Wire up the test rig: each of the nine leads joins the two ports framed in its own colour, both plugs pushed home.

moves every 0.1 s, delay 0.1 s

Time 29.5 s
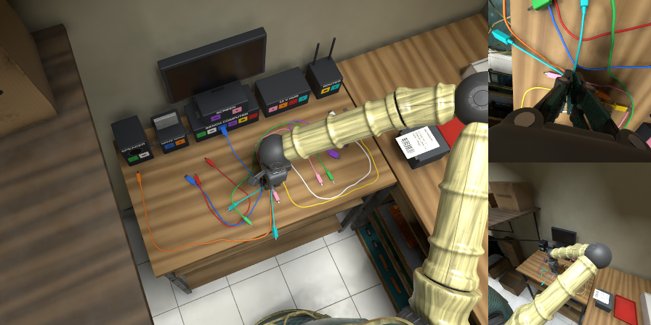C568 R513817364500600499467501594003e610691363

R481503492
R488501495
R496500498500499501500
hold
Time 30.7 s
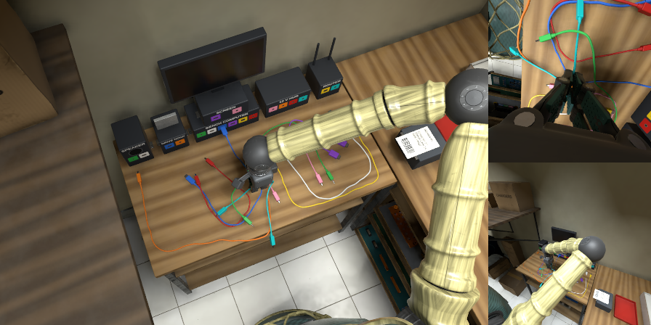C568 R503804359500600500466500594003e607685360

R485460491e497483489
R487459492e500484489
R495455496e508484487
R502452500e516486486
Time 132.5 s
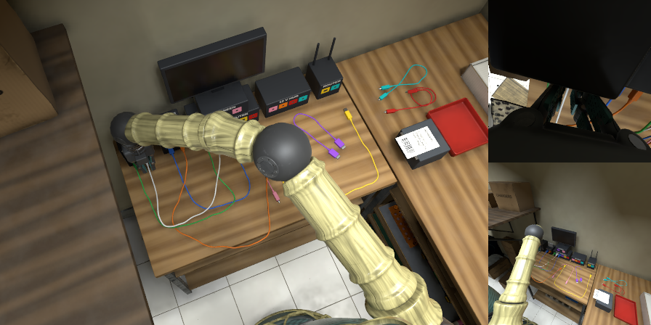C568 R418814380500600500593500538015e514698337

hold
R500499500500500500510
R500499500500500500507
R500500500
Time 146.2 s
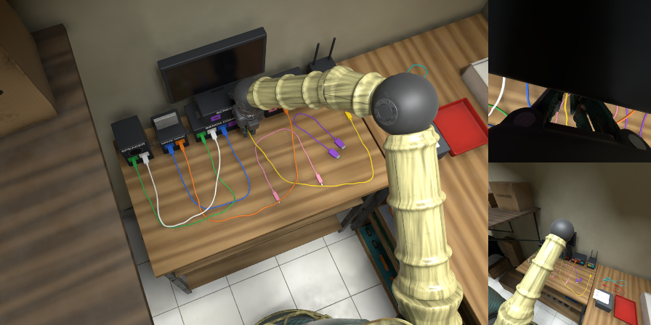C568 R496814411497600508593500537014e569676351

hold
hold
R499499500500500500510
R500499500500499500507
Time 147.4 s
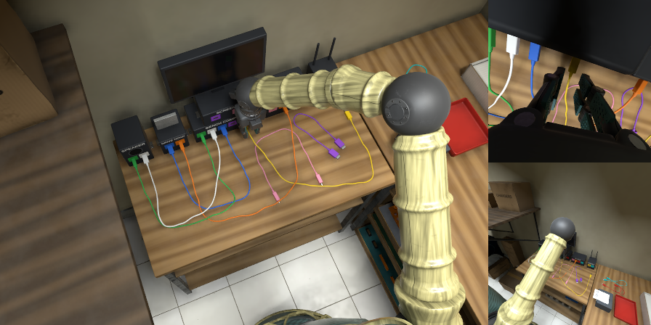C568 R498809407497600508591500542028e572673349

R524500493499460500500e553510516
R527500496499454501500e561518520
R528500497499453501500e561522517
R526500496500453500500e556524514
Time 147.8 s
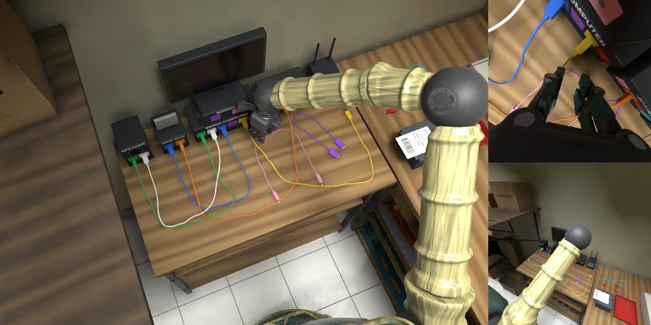C568 R509809404492600504552500585028e591675354

R526500496500453500500e552525512
R527500496500453500500e548524509
R527500496500453500500e544525507
R526499496500453500500e541524505
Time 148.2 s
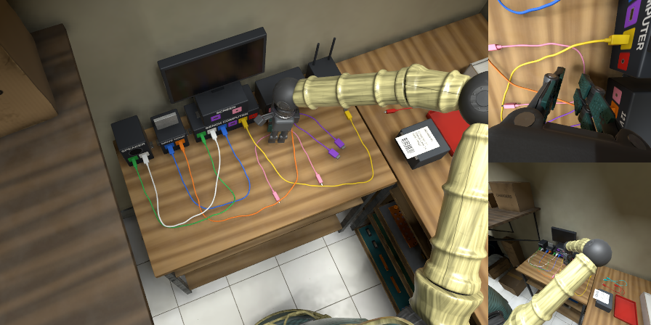C568 R520809403491600499484500599028e614685359

R526500496499453500500e537523503
R527500496499453500500e533522502
R527500497500452500500e531520500
R526500496500452500500e528518499
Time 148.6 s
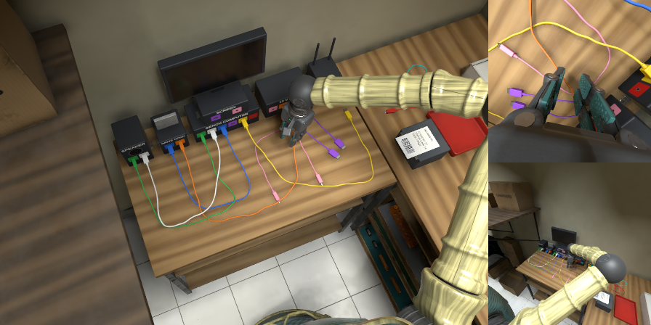C568 R532808401494600493424500565028e631695360

R526500495500453500500e527516497
R527500497500453500500e524514496
R527500497500453500500e523512495
R527500496500453500500e523513495
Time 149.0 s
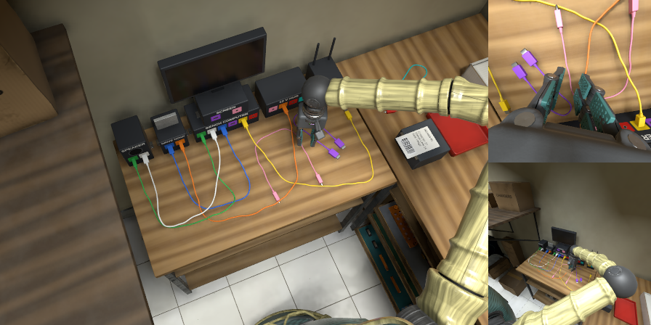C568 R544809400500600491400499499028e643703359

R526500496500454499500e522512494
R524502497500456499500e520512494
R521506497500460500500
R519515497499476500500
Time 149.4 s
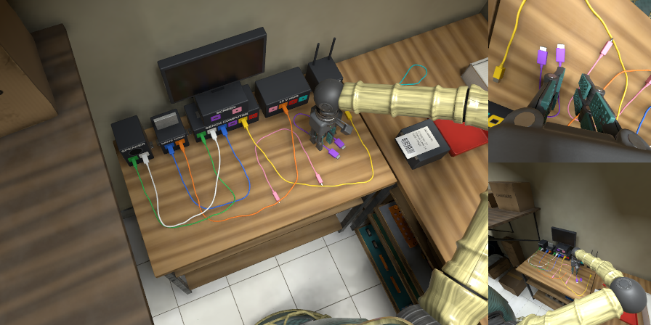C568 R555809398505600494423500437028e653708356

R518522497
R511517498
hold
hold
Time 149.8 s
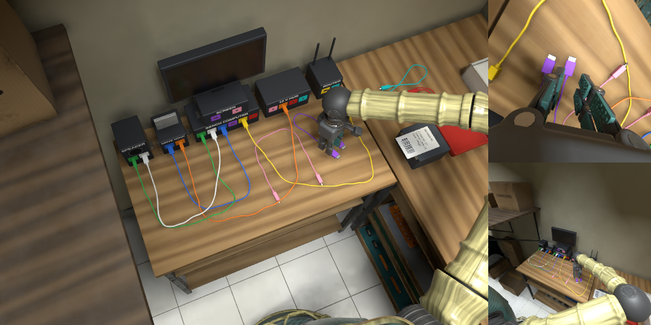C568 R561816397506600493432499427028e658712355

hold
hold
hold
R501511502
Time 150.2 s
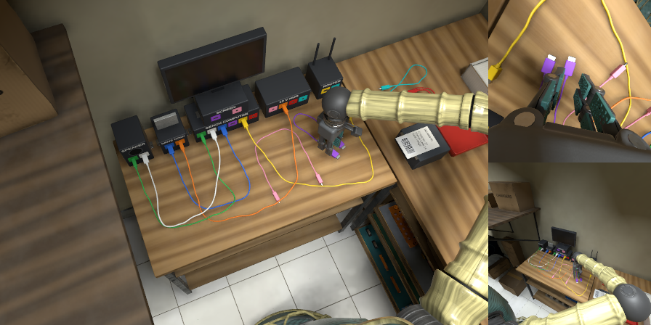C568 R561816397506600494432500427028e658712355

R502521503e497510506
R501523503e498511506
R500517501
R499509499
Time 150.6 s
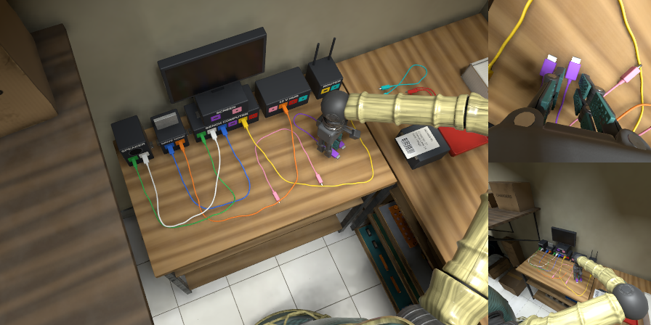C568 R562825399507600493432499427028e657716357

R499502499
R499502500500500500472
hold
hold
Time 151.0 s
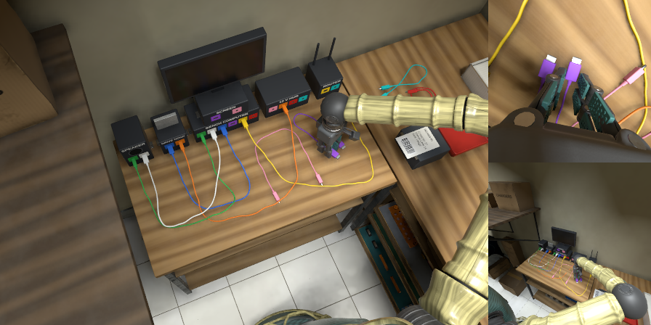C568 R562825399507600494432500427019e657716357

hold
hold
hold
R498487498
R495471497500503500500
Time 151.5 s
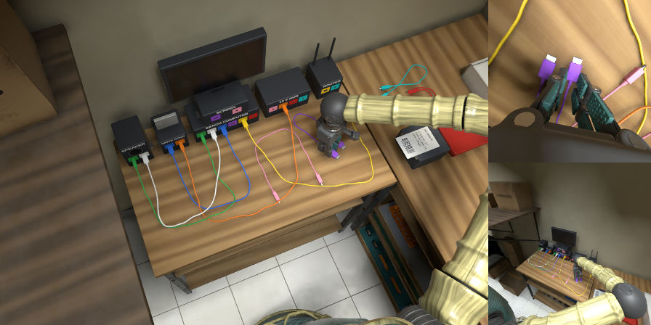C568 R562825398507600494432500427019e657716357

R488459494500518500500e500483493
R481458491500534500500e494480495
R474467491500542500500e488478498
R471476492500543500500e482479501
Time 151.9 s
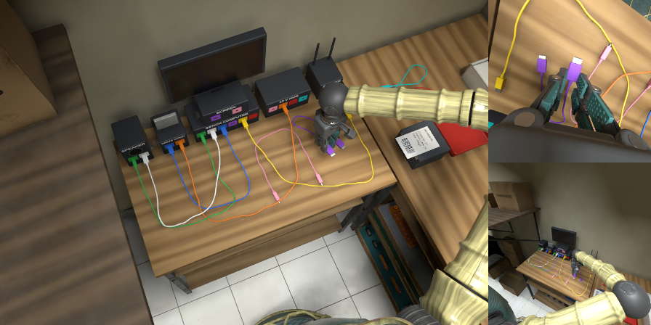C568 R556808396504600493411500454019e656709354

R470485493500544500500e479481502
R469490494500545500500e477482503
R468493494500546500500e474481503
R467495495500546500500e472480503
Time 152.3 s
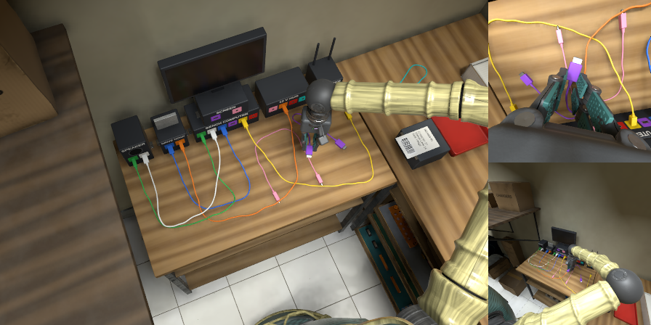C568 R541802393498600492404500527019e644698356

R467495495500546500500e470479502
R467495495500546500500e468477500
R468496495500546500500e466476498
R468498497500546500500e463475496
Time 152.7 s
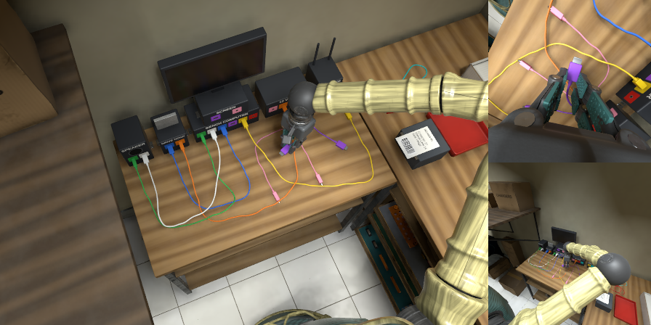C568 R528800391494600494437500577019e634690356

R468501498500546500500e458475495
R466503499501546500500e452474494
R466505500501545500500e447475493
R466506501500545500500e444477491
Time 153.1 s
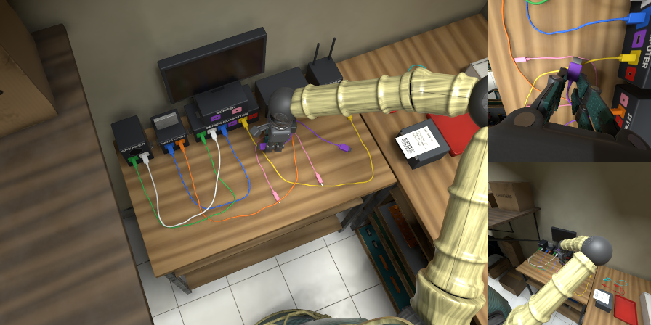C568 R512802390492600501509500600019e609677353

R467508501500546500500e441479489
R469509500501546500500e439480485
R476510494501546500500
R482511491501545500500
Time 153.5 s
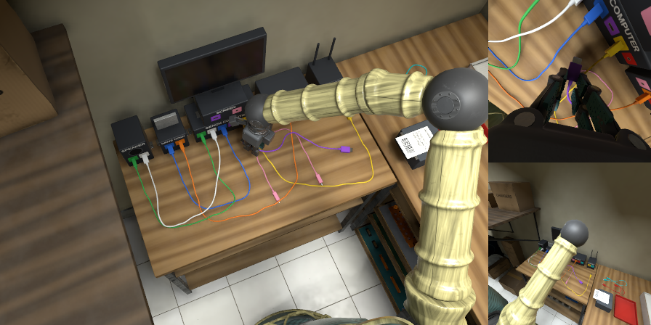C568 R500805390493600505563500577019e590670350

R486510499500536500500
R487510512500526500500
R487507526500514500500e483514509
R487506532
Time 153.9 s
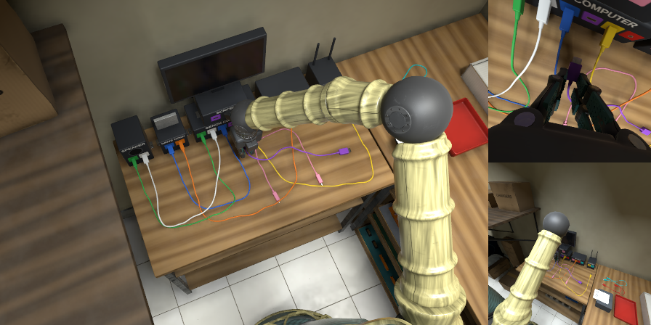C568 R494810393497600508592500539019e569666343

R490508526
R493512516
R496509507
R499503502
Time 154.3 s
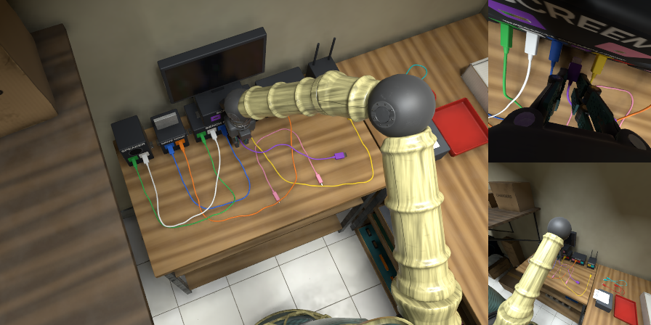C568 R490814402497600508593500537019e566674349

hold
hold
hold
R498500503
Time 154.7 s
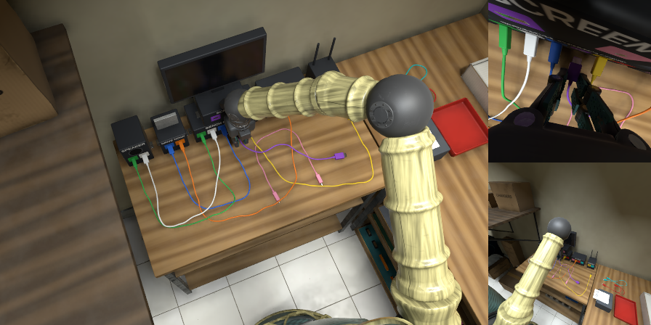C568 R490814402497600508593500537019e565675349

R497500506
R497501507
R497500507
R497499508
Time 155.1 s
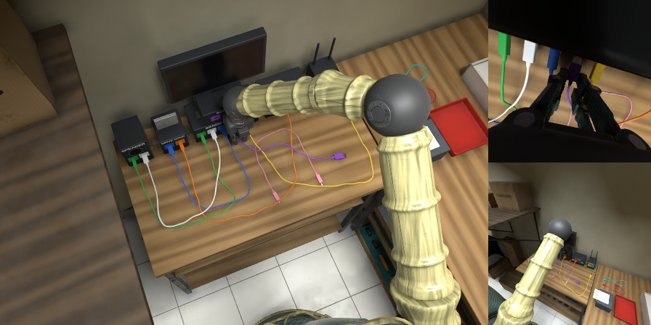C568 R489814405497600508593500537019e564676350

R496499510501500501500
R494499515503500502500
R493500518505500502500
R494500516
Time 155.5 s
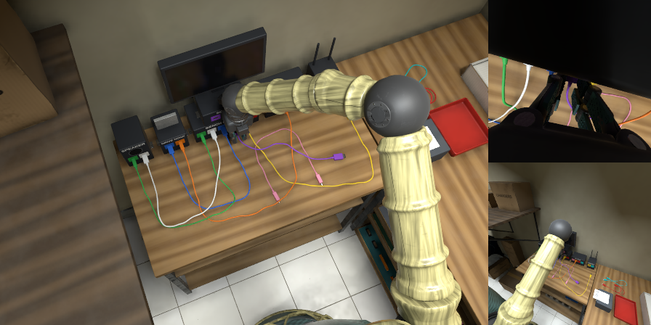C568 R488814406497600507593500538020e565678352

R496501512
R498500506502500501500
R500500502501500501500
hold
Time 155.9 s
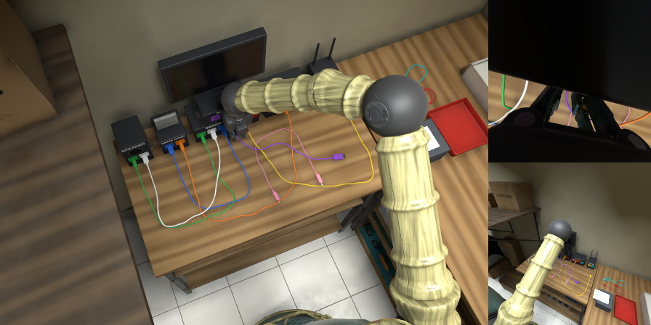C568 R488814407497600507593500537019e564677351

R500500501501500500500
hold
hold
R502500496
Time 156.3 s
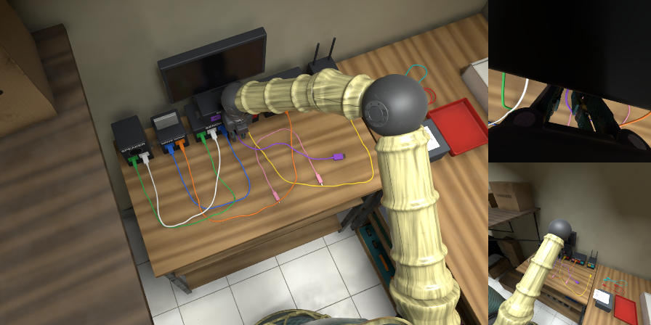C568 R488814407497600508593500537019e564677351

R504500491
R503500491
hold
hold
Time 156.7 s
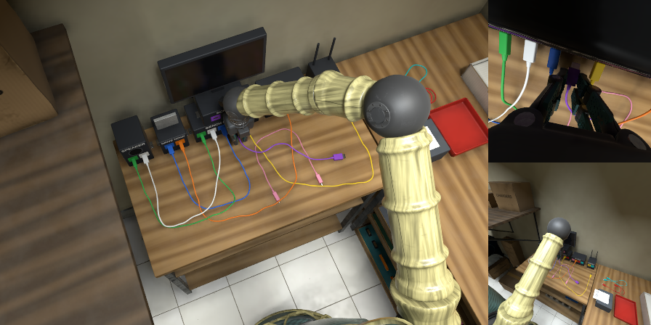C568 R489814404497600508593500538019e564675350

hold
hold
R500498501502500501500e502498499
R499498502504500502500e501495496
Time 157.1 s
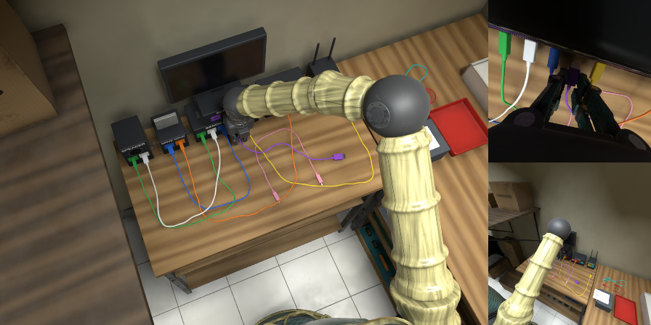C568 R489814405496599509593500537019e564675349

R499499502504500502500
hold
hold
hold
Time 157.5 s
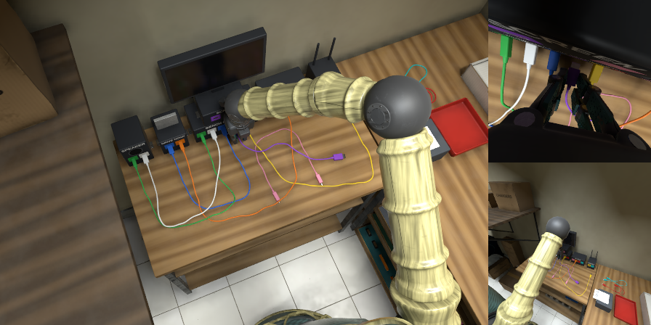C568 R488814405495599513593500538019e564674348

R500499501
R499499502
R498500504
R497500506
R497500508
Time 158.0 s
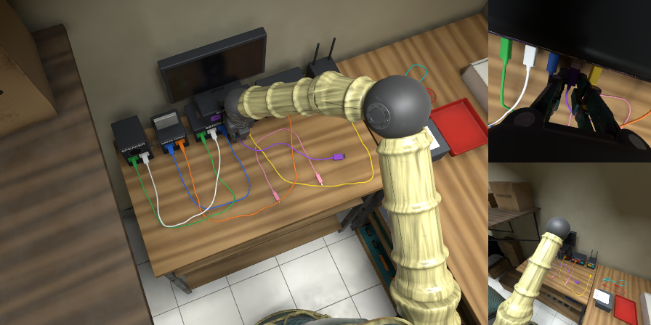C568 R488814406495599513593500538019e564675349

R496499510501500500500
R495499512503500501500
R494499514504500502500
R495499513
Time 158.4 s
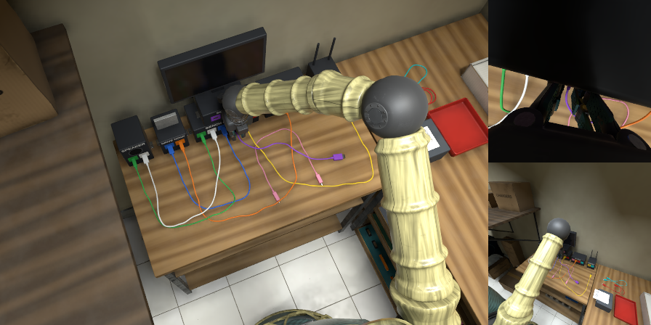C568 R487814408495599512593500537019e563676350

R497499509
R498499505502500501500
R500499501501500500500
R500499500500500500500
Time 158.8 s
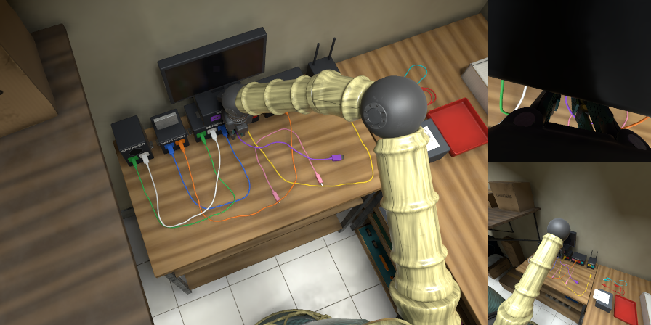C568 R487814409495599512593500537019e563677350

hold
hold
R500499500500500500510
R500499500500500500507
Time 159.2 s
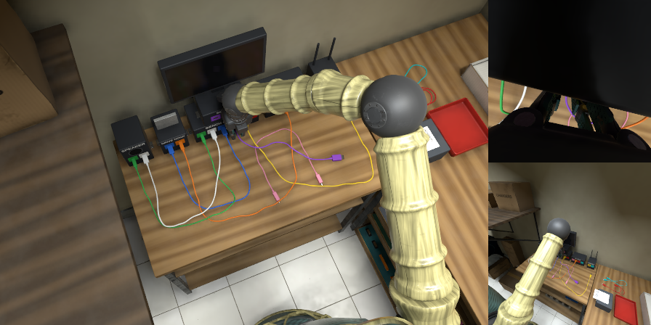C568 R487814409495599512593500537019e563676350

hold
hold
R500499499
R500491498
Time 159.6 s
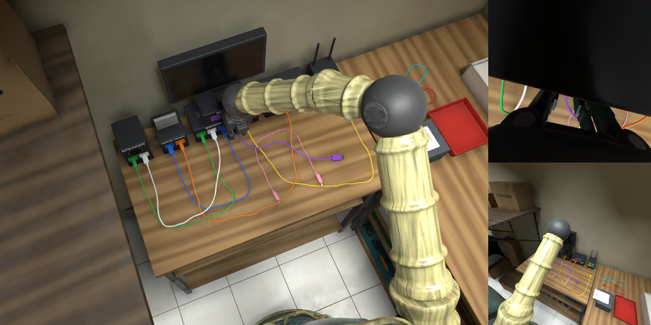C568 R487814409495599512593500537026e563676350

R502484496
R509487486500501500500e510485491
R518494477500506500503e509482487
R533498480499520501500e507478482
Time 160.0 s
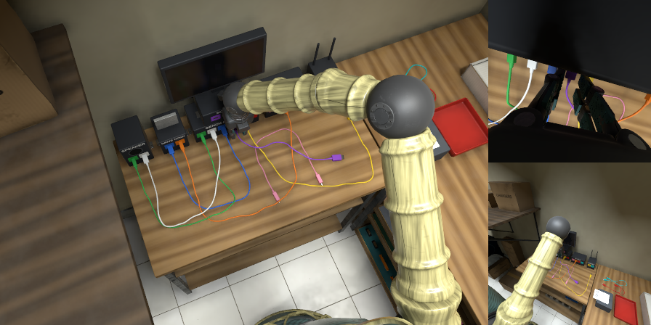C568 R489809406495599512593500537026e566672347

R546499487497533502500
R553499490497540502500
R555500491496541501500
R554500490496541501500
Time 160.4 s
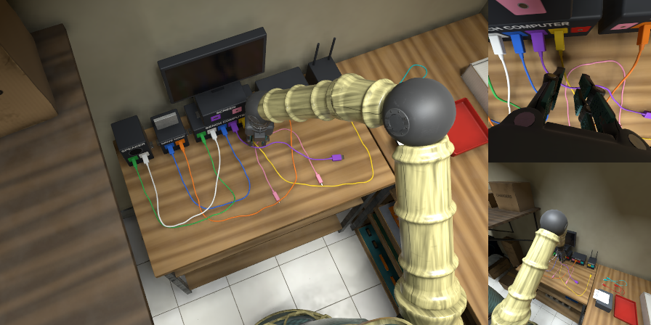C568 R510809399498599511599504487029e569660337

R554500490497541501500e508485485
R554499491497541501500
R554499491496541501500
R555500490496541501500
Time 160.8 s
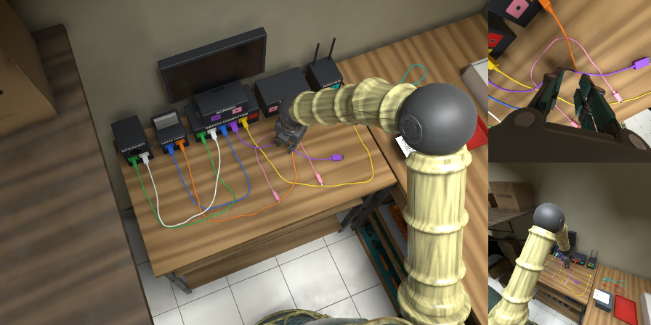C568 R530809395500600507578505438029e573655332

R554501490496540501500
R550502491497538500500e512494494
R544506492497533500500e510498498
R533516494498520500500e507505507
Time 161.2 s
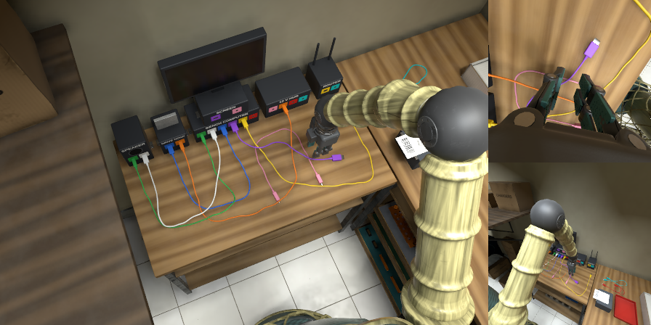C568 R553809391500600502529501404029e578651328

R521523496
R511518497
hold
hold
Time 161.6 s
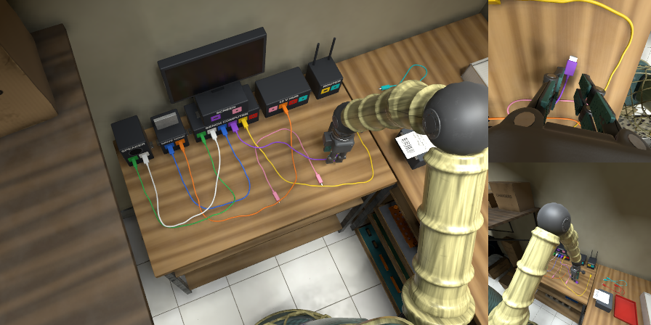C568 R564817389500600499512499401029e581654332

hold
R499500501500500500500
hold
hold
